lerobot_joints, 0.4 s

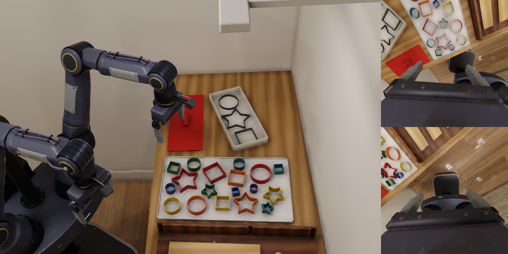R joints 92 -49 94 77 29 98 8, 377 7 311, 0 0 -100, 0 -100 0, 110. L joints 3 4 -1 78 -20 96 -6, 395 354 316, 0 0 -100, 0 -100 0, 110. Torso joints 503. Base. Camera 1033 -356 1358, -41 53 -74, 83 55 -8
{"right_j1.pos": 92.3, "right_j2.pos": -49.2, "right_j3.pos": 94.4, "right_j4.pos": 77.1, "right_j5.pos": 29.3, "right_j6.pos": 98.3, "right_j7.pos": 8.0, "right_grip.pos": 100, "left_j1.pos": 2.6, "left_j2.pos": 4.4, "left_j3.pos": -1.5, "left_j4.pos": 78.2, "left_j5.pos": -19.9, "left_j6.pos": 95.7, "left_j7.pos": -6.4, "left_grip.pos": 100, "t1.pos": 502.8, "forward.pos": 0.0, "left.pos": 0.0, "turn_left.pos": 0.0}

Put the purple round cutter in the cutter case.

{"right_j1.pos": 92.2, "right_j2.pos": -49.1, "right_j3.pos": 94.4, "right_j4.pos": 77.2, "right_j5.pos": 29.2, "right_j6.pos": 98.3, "right_j7.pos": 8.0, "right_grip.pos": 100, "left_j1.pos": 2.6, "left_j2.pos": 4.3, "left_j3.pos": -1.4, "left_j4.pos": 78.3, "left_j5.pos": -20.0, "left_j6.pos": 95.6, "left_j7.pos": -6.3, "left_grip.pos": 100, "t1.pos": 502.8, "forward.pos": 15.4, "left.pos": 50.6, "turn_left.pos": -12.8}
